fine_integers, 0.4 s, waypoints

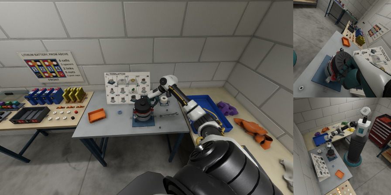R 467 -418 183, 0 0 -100, 65 76 0, 1, tips 16 35 124, 16 58 125, 7 44 63, -10 42 57, -22 41 52. Base. Head -37 41. Camera 58 -56 733, 60 -45 -66, -60 -80 0
46652,-41810,18273,10795,29461,-43,101,1581,3492,12401,1578,5792,12548,690,4394,6325,-971,4163,5669,-2168,4145,5151,0,0,0,-6467,7218

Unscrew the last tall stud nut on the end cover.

46648,-41899,18262,17756,25914,-56,574,1589,3204,12420,1505,6157,12536,690,4369,6446,-971,4163,5769,-2133,4148,5136,17,9,1,-6469,7212
